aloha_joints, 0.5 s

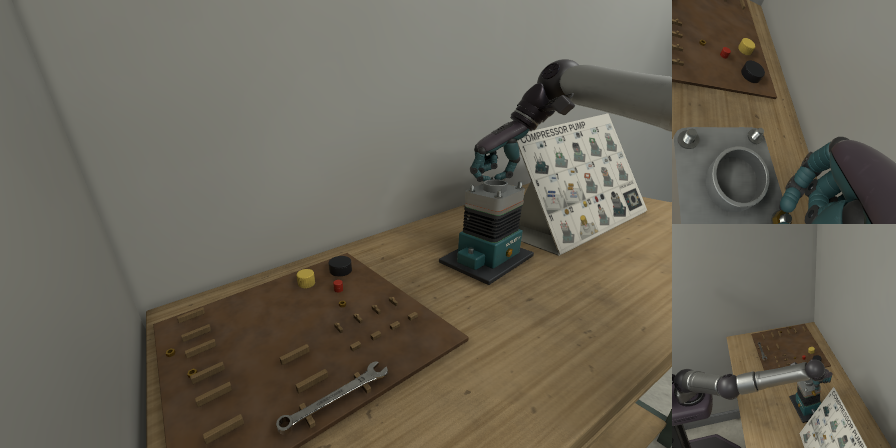R joints 51 65 77 40 -32 84 -62, 655 -221 174, 0 0 -100, 62 78 0, 2, tips 15 34 107, 18 58 109, 7 45 63, -10 43 56, -22 41 51. Torso joints 594. Base. Camera 183 429 417, 82 -42 -40, -48 -87 -9
[0.896, 1.141, 1.351, 0.696, -0.560, 1.460, -1.083, 0.02, 0.015, 0.034, 0.107, 0.018, 0.058, 0.109, 0.007, 0.045, 0.063, -0.010, 0.043, 0.056, -0.022, 0.041, 0.051, 0.594, 0.000, 0.000, 0.000]

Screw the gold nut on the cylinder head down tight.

[0.902, 1.143, 1.349, 0.703, -0.562, 1.452, -1.078, 0.08, 0.015, 0.029, 0.107, 0.018, 0.062, 0.109, 0.007, 0.045, 0.063, -0.010, 0.043, 0.056, -0.021, 0.041, 0.051, 0.594, 0.000, 0.000, 0.000]
